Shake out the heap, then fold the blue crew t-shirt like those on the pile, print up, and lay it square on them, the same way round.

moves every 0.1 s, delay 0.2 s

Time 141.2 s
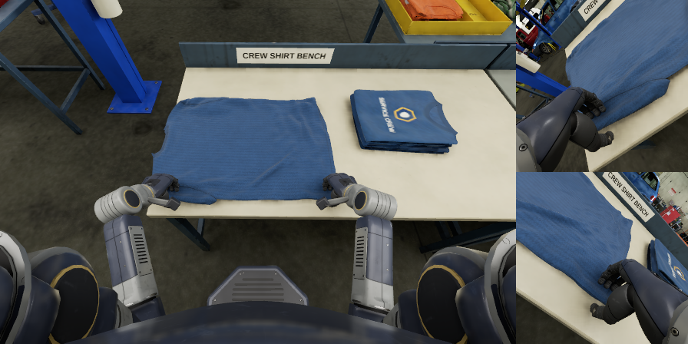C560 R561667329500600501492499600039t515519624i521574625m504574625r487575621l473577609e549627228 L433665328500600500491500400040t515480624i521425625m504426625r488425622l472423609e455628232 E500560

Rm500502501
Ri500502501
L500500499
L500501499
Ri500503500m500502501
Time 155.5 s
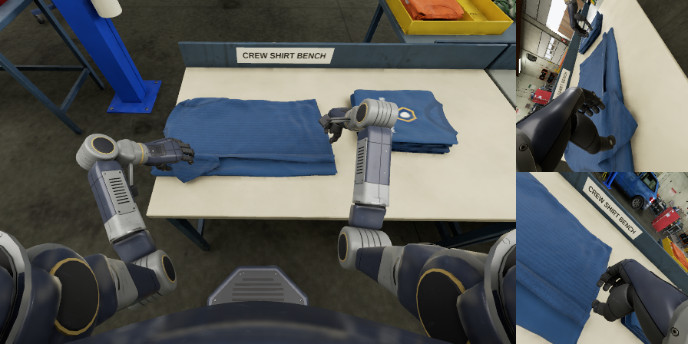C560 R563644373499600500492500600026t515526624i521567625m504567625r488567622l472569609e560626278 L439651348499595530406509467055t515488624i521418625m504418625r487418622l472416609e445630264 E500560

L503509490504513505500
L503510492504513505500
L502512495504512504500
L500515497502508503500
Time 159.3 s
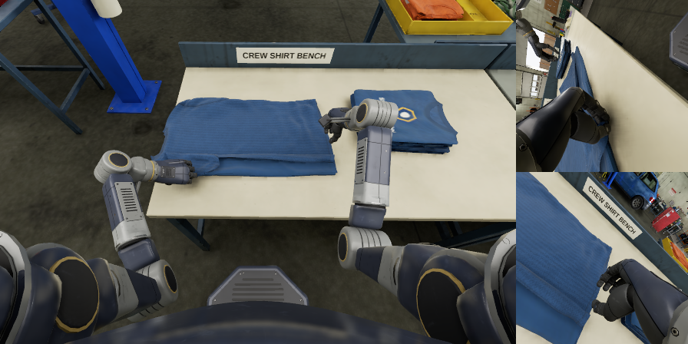C560 R563644373499600500492500600026t515526624i521567625m504567625r488567622l472569609e560626278 L441666343500592540400500500004t515465625i521447626m504445625r487449622l472442610e446630259 E500560

Lt500493500i500504499m500506500l500506500
Lt500493499m500502499
Lt502479493i499510496m500506497
Lt504466484i497518491m501510494
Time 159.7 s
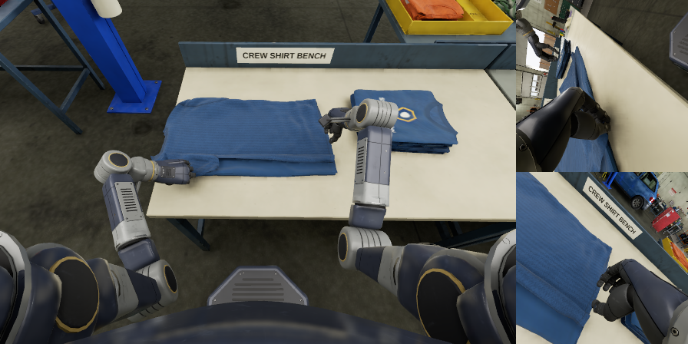C560 R563644373499600500492500600026t515526624i521567625m504567625r488567622l472569609e560626278 L441667343500592540400500500000t514464626i522450625m504449627r487453621l472450610e446630259 E500560

Lt506459477i496523488m501513493
Li496520490
Lt505464479
hold
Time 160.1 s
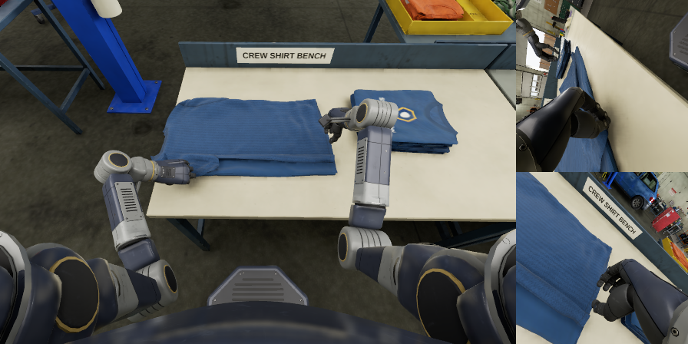C560 R563644373499600500492500600026t515526624i521567625m504567625r488567622l472569609e560626278 L441666343500592540400500500000t516457624i522453625m508447627r487454621l472451610e446630259 E500560

hold
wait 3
L500494500
L500489501
L500484503
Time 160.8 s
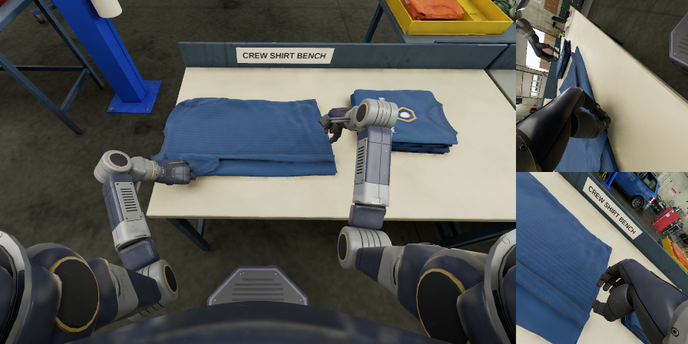C560 R563644373499600500492500600026t515526624i521567625m504567625r488567622l472569609e560626278 L441666343500592540400500500000t514457624i522454624m509446628r487454621l472451610e446630259 E500560

L500480505499500500500
L500479507498499500500
L500481509497498499500
L500482511497497499500
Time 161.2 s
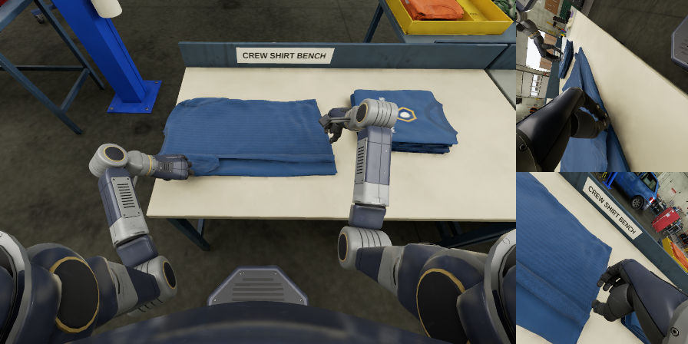C560 R563644373499600500492500600026t515526624i521567625m504567625r488567622l472569609e560626278 L441659345500592539400500500000t513456624i522454624m509446628r487454621l472451610e444630264 E500560

L500482513496497499500
L500483515496497499500
L500485516496497499500
L500488514497497499500
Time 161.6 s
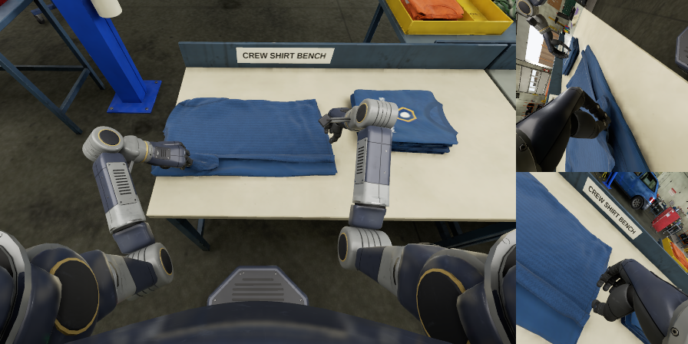C560 R563644373499600500492500600026t515526624i521567625m504567625r488567622l472569609e560626278 L441652350500594535400501496000t513456624i522454624m509446628r487454621l472451610e442628269 E500560

L501491510498497499500
L501495505
L500498501
hold
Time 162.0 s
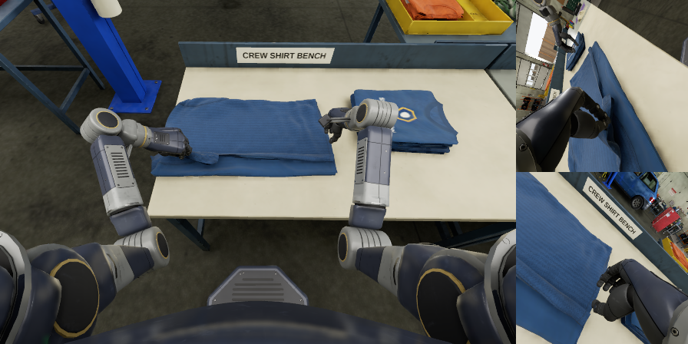C560 R563644373499600500492500600026t515526624i521567625m504567625r488567622l472569609e560626277 L441647356500595530400502492000t513456624i522454624m509446628r487454621l472451610e440625277 E500560

hold
hold
hold
hold
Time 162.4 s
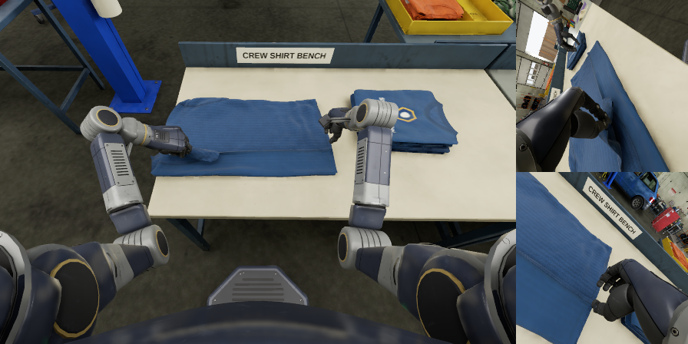C560 R563644373499600500492500600026t515526624i521567625m504567625r488567622l472569609e560626277 L441647357500595530400502491000t513456624i522454624m509446628r487454621l472451610e439625277 E500560

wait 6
L500496505499498499500
L500492511498496499500
L500490517497494498500
L500490521496493498500
L500492523496492498500t507465480
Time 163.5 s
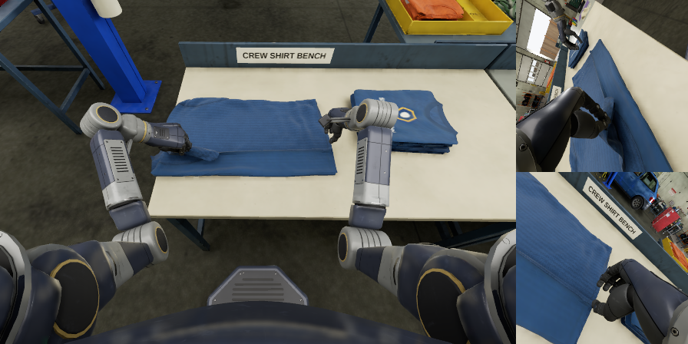C560 R563644373499600500492500600026t515526624i521567625m504567625r488567622l472569609e560626278 L441645359500596529401503488000t513456624i522454624m509446628r487454621l472451610e439624280 E500560

L501494522496491498500
L500496522497491498500
L500498522498492498500
L500502522498492498500
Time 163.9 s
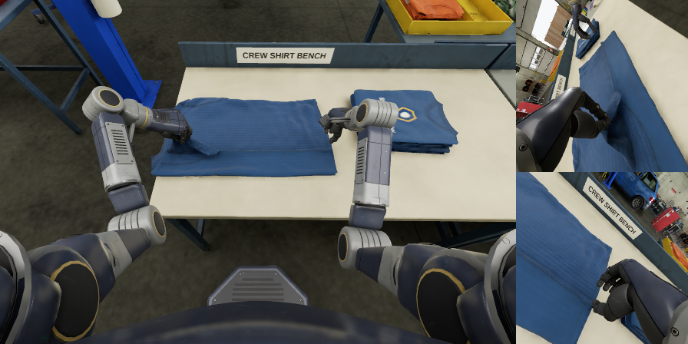C560 R563644373499600500492500600026t515526624i521567625m504567625r488567622l472569609e560626277 L441642369500598522403505476000t513456624i522454624m509445628r487454621l472451610e437620288 E500560

L500506522498491498500
L500510522498491499500
L500512521499491499500
L500513519499491499500
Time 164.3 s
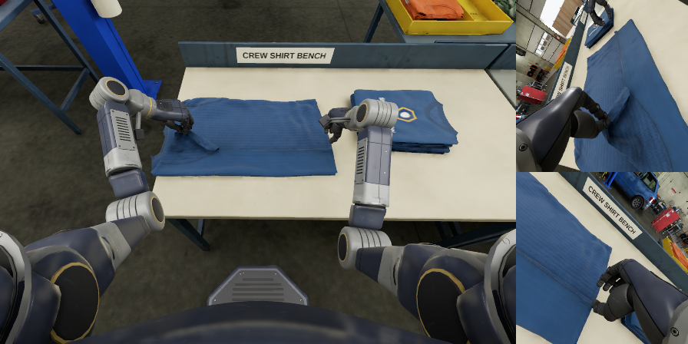C560 R563644373499600500492500600026t515526624i521567625m504567625r488567622l472569609e560626277 L441644380500598517408507462000t513456624i522454624m509445628r487454621l472451610e437615296 E500560

L500514517499492499500
L500515515499493499500
L500516514499494499500
L500518513499494499500
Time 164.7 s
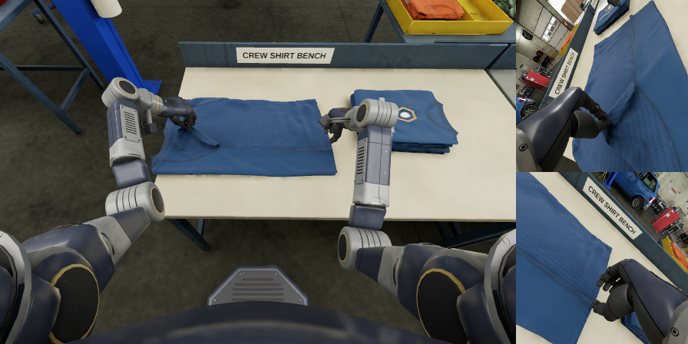C560 R563644373499600500492500600026t515526624i521567625m504567625r488567622l472569609e560626277 L441650388500599515413507452000t513456624i522454624m509445628r487454621l472451610e437612298 E500560

L500519511499494499500
L500517508500495500500
L500513505500497500500
L500506502500498500500
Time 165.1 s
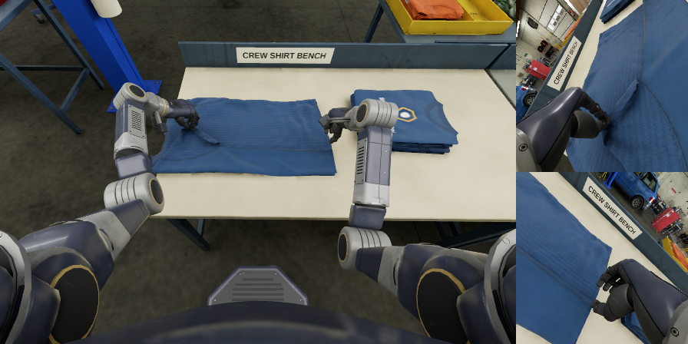C560 R563644373499600500492500600026t515526624i521567625m504567625r488567622l472569609e560626277 L441658394501599512418507444000t513456624i522454624m509445628r487454621l472451610e437609302 E500560

hold
L501499499
hold
hold
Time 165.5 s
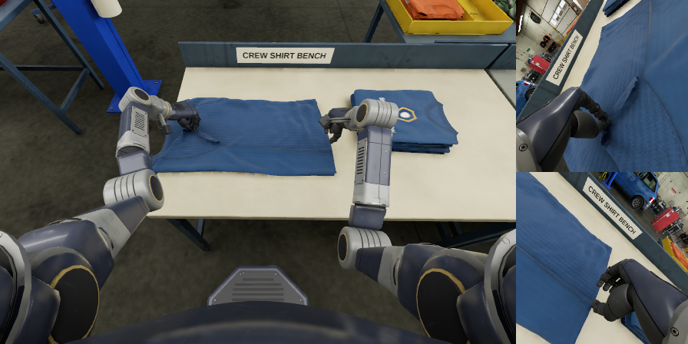C560 R563644373499600500492500600026t515526624i521567625m504567625r488567622l472569609e560626277 L441662396500599512420507441000t513456624i522454624m509445628r487454621l472451610e437608303 E500560

hold
L500499498
hold
hold
hold
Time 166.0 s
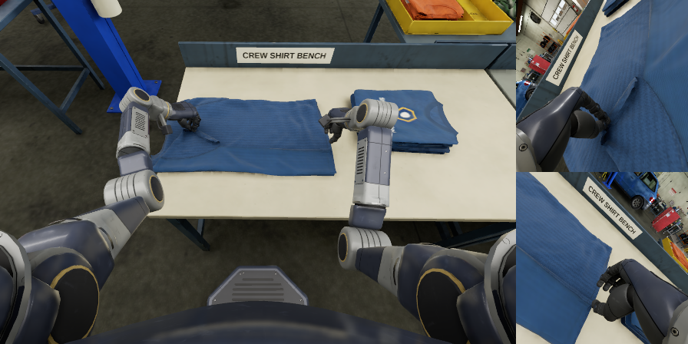C560 R563644373499600500492500600026t515526624i521567625m504567625r488567622l472569609e560626277 L441662396500599512420507441000t513456624i522454624m509445628r487454621l472451610e437608303 E500560

hold
Lt506470483i497515492m496515492r500498501l500498500
Lt504488494i499500499m496504496r499489501l499491501
Lt503511500i500484501m496491497r499483501l499479501
Lt503521502i500478502m498487498r500484500l500479500
Lt504524502i500482501m499486498r501491499l501486499
Lt501515501i499487500m499491499r501492499l502495499
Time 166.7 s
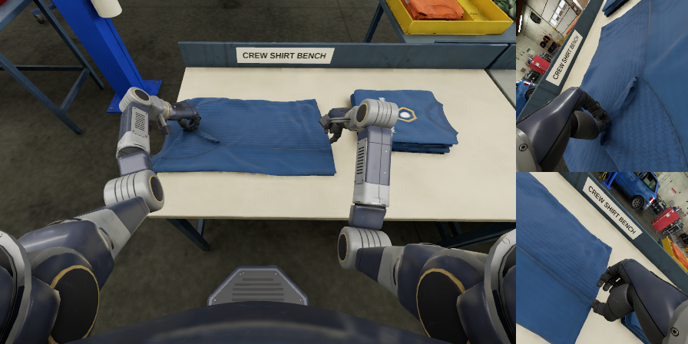C560 R563644373499600500492500600026t515526624i521567625m504567625r488567622l472569609e560626277 L441662396500599512420507441000t512456622i521450625m505442627r487444622l471441611e437608303 E500560

Lt500504500i500495500m500497500l501499499
Li500498500m500501500
hold
Lt500499500i500501500m500501500
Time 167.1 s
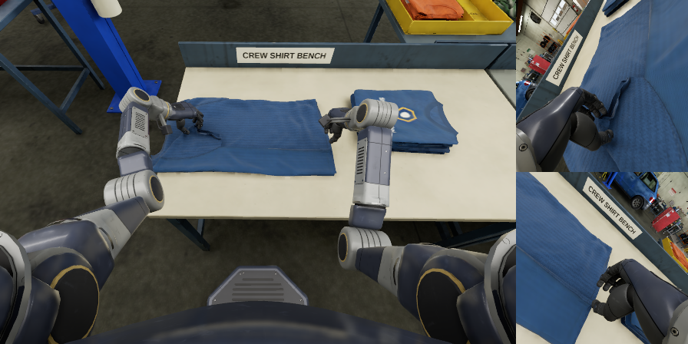C560 R563644373499600500492500600026t515526624i521567625m504567625r488567622l472569609e560626277 L441662396500599512420507441033t515478624i521430625m504429625r488432621l473428610e437608303 E500560

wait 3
L500497499
L500491501
L499483503
L499479504500498500500
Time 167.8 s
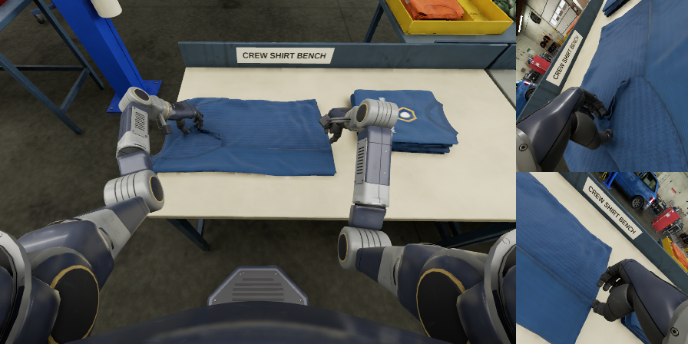C560 R563644373499600500492500600026t515526624i521567625m504567625r488567622l472569609e560626277 L441661396500599512420507441030t515476624i521431626m504431625r488430621l472428609e437608303 E500560

L498479505500494499500
L498482505500489498500
L497484504500486497500
L497487503500484497500
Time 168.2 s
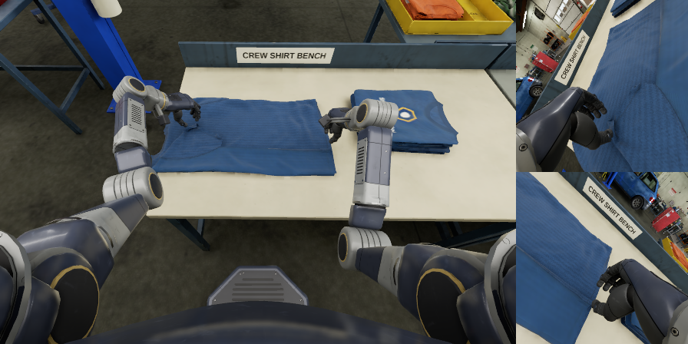C560 R563644373499600500492500600026t515526624i521567625m504567625r488567622l472569609e560626277 L440652398500599512424508436030t515476624i521431626m504431625r488430621l472428609e437607304 E500560

L496487503500483498500
L495489503500484498500
L495490502501484497500
L494491501501483497500
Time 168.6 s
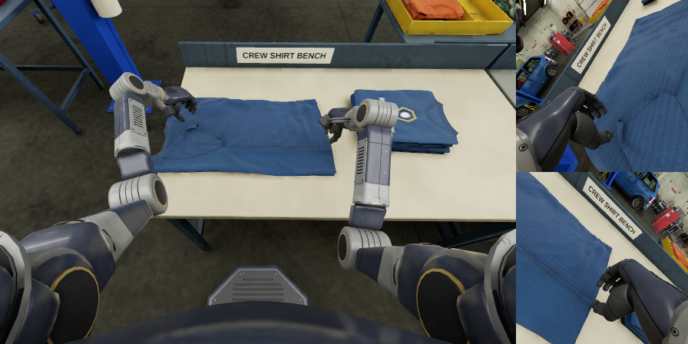C560 R563644373499600500492500600026t515526624i521567625m504567625r488567622l472569609e560626277 L439647400501599512442511419030t515476624i521431626m504431625r488430621l472428609e439610302 E500560

L494492501500484498500
L493494501500484498500
L493496499500484498500
L493497499500487498500
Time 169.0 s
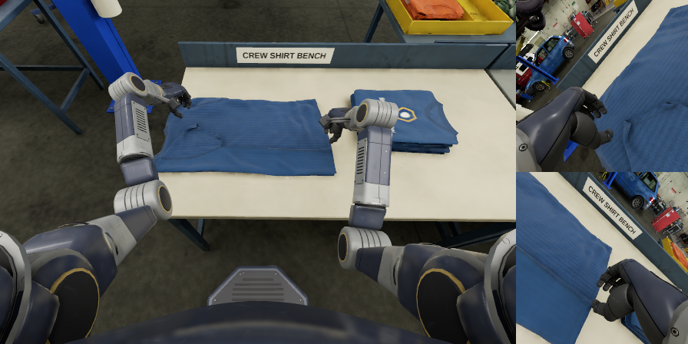C560 R563644373499600500492500600026t515526624i521567625m504567625r488567622l472569609e560626277 L436643402502599513464513408030t515476624i521431626m504431625r488430621l472428609e441612299 E500560

L495498498500490498500
hold
hold
hold
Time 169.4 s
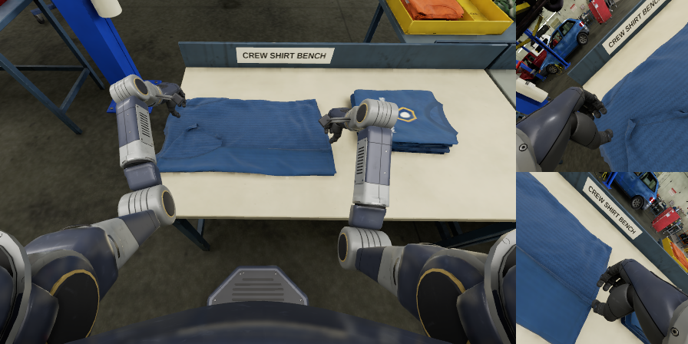C560 R563644373499600500492500600026t515526624i521567625m504567625r488567622l472569609e560626277 L433643401503599513482514403030t515476624i521431626m504431625r488430621l472428609e443614297 E500560

B503500500
B512500500
B524500500
B534500500
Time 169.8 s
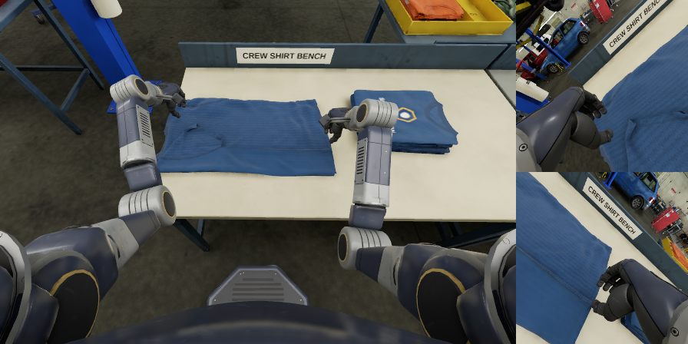C560 R563644373499600500492500600026t515526624i521567625m504567625r488567622l472569609e560626278 L433642402503599514482514403030t515476624i521431626m504431625r488430621l472428609e443615297 E500560

B541500500
B545500500
B545500500
B540500500
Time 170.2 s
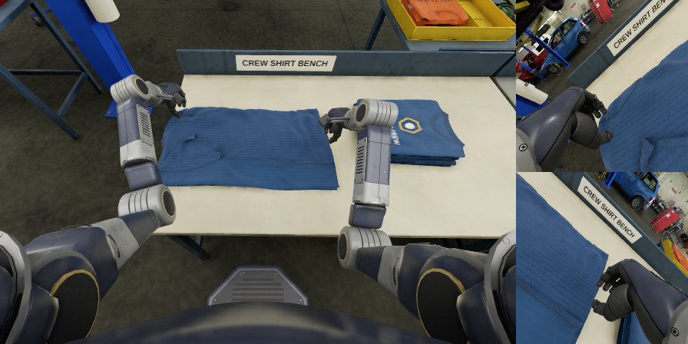C560 R563644373499600500492500600026t515526624i521567625m504567625r488567622l472569609e560626275 L433643402503599513482514403030t515476624i521431626m504431625r488430621l472428609e443614295 E500560

B532500500
B521500500
B509500500
hold
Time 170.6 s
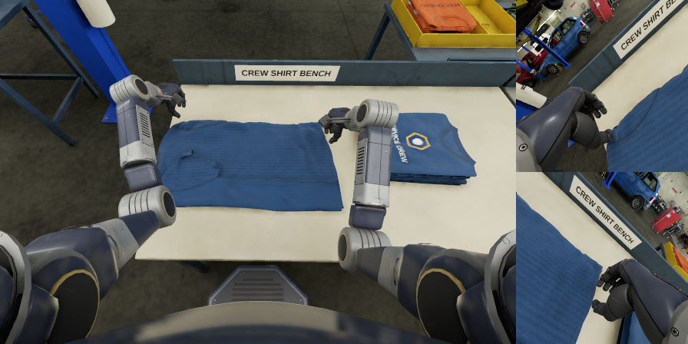C560 R563644372499600500492500600026t515526624i521567625m504567625r488567622l472569609e560626274 L433643400503599513482513403030t515476624i521431626m504431625r488430621l472428609e443615294 E500560

hold
L500499499
hold
hold
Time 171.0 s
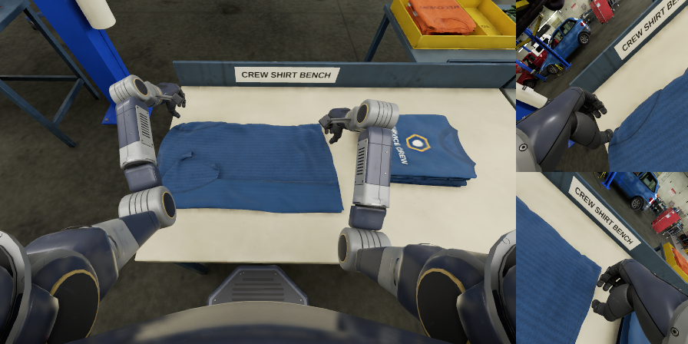C560 R563644373499600500492500600026t515526624i521567625m504567625r488567622l472569609e560626278 L433642401503599514482514403030t515476624i521431626m504431625r488430621l472428609e443615297 E500560

hold
hold
hold
hold
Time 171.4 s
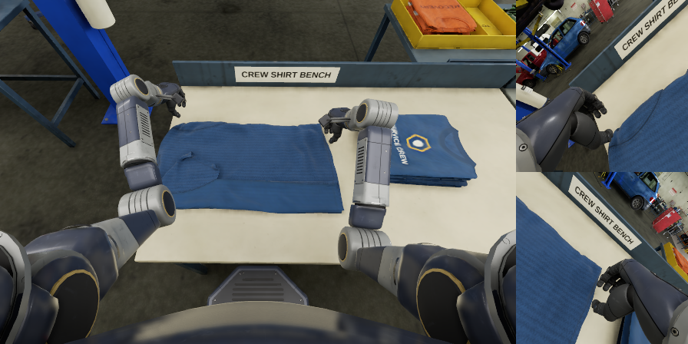C560 R563644373499600500492500600026t515526624i521567625m504567625r488567622l472569609e560626277 L433643401503599513482514403030t515476624i521431626m504431625r488430621l472428609e443614297 E500560

R498502506501500500500t500496500i500504500m500504500r500505500l500504500 L501502500500499500500t500503500i500497500m500497500r500497500l500497500
R496505515501501500500t500495500i500505500m500505500r500506500l500505500 L502506501499498500500
R495507523502501500500l500505500 L502509501499497500500
R493508527503501500500 L502509502499496500500
